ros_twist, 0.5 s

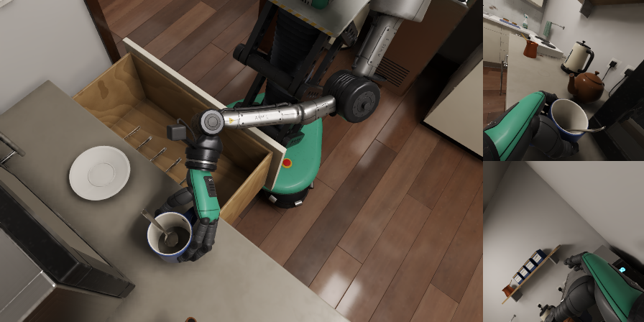R 492 -181 767, 40 92 3, 89 -40 21, 96, tips 15 -12 123, 21 106 124, 4 106 125, -13 107 122, -28 104 102. L 682 165 330, 85 -15 -50, -17 -98 0, 69, tips 16 -6 125, 21 -89 125, 3 -91 125, -13 -89 122, -27 -87 110. Camera 727 338 971, -35 -24 -90, -62 78 4

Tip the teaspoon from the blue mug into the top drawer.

right_twist: {linear: {x: 0.000, y: 0.000, z: 0.000}, angular: {x: 0.00, y: 0.00, z: 0.00}}
right_gripper: {position: 0.096}
right_thumb: {thumb_x: 0.000, thumb_y: 0.000, thumb_z: 0.000}
right_index: {index_x: 0.000, index_y: 0.000, index_z: 0.000}
right_middle: {middle_x: 0.000, middle_y: 0.000, middle_z: 0.000}
right_ring: {ring_x: 0.000, ring_y: 0.000, ring_z: 0.000}
right_little: {little_x: 0.000, little_y: 0.000, little_z: 0.000}
left_twist: {linear: {x: -0.001, y: 0.000, z: 0.051}, angular: {x: 0.00, y: 0.00, z: 0.00}}
left_gripper: {position: 0.055}
left_thumb: {thumb_x: -0.003, thumb_y: 0.000, thumb_z: 0.000}
left_index: {index_x: 0.000, index_y: 0.000, index_z: 0.000}
left_middle: {middle_x: 0.000, middle_y: 0.000, middle_z: 0.000}
left_ring: {ring_x: 0.000, ring_y: 0.000, ring_z: 0.000}
left_little: {little_x: 0.000, little_y: 0.000, little_z: 0.000}
